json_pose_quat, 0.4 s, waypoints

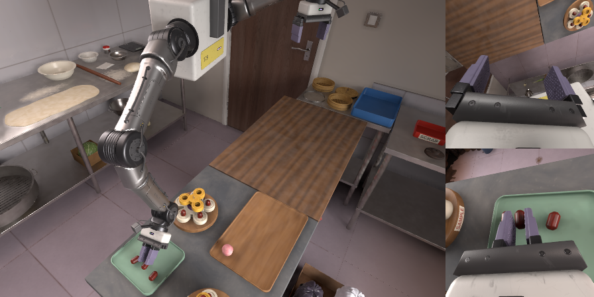R 156 -653 851, 6 -85 -53, -99 1 -14, 19. L 449 -8 1462, 0 -2 -100, -68 -74 2, 94. Base. Camera 563 -977 1740, -30 71 -64, 91 41 3
{"right": {"position": [0.156, -0.653, 0.851], "rotation": [0.301, 0.590, -0.644, 0.383], "gripper": 0.019}, "left": {"position": [0.449, -0.008, 1.462], "rotation": [0.011, 0.932, -0.363, 0.005], "gripper": 0.094}, "base": [0.000, 0.000, 0.000]}

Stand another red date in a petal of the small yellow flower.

{"right": {"position": [0.155, -0.607, 0.899], "rotation": [0.060, 0.485, -0.759, 0.430], "gripper": 0.016}}
